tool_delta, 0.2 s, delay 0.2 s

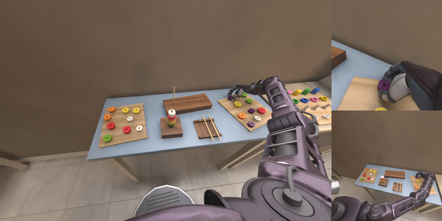R 403 466 506, -37 93 -2, -5 0 100, 23, tips 13 21 105, 20 57 105, 5 57 105, -8 34 52, -18 33 47. Base. Camera 1352, 0 76 65, 100 0 0

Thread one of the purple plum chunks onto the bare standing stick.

R517498482500500500485t500505499i500497499m500497499r500500499l500500499 B500500500
